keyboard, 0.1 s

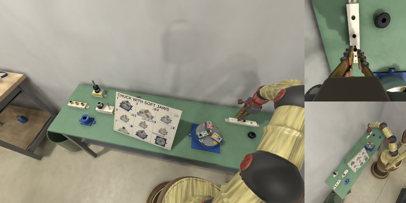R 619 854 480, 0 100 1, -21 1 -98, 11. Base. Camera 922, 0 81 59, 100 0 0

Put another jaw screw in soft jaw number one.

> a6 r16 s1 e2 x11
